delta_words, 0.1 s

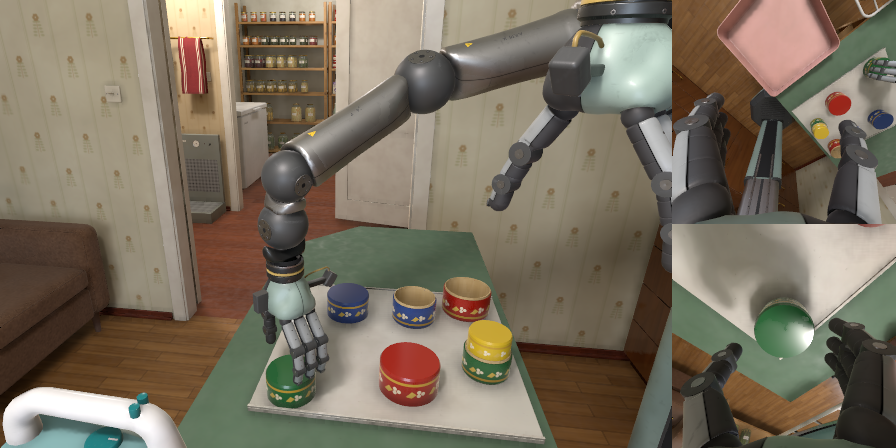R -78 472 624, 0 100 0, 64 0 -77, 100, tips 0 -60 145, 23 58 147, 0 58 147, -23 58 147. L 206 123 345, 0 100 0, -63 0 78, 126, tips 0 76 145, 23 -74 147, 0 -74 147, -23 -74 147. Base. Camera 564, 0 36 93, 100 0 0

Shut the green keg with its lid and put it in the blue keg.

R right 1 away 1 open 1t500500500i500500500m500500500r500500500 L right 0 tipaway 0 B500500500
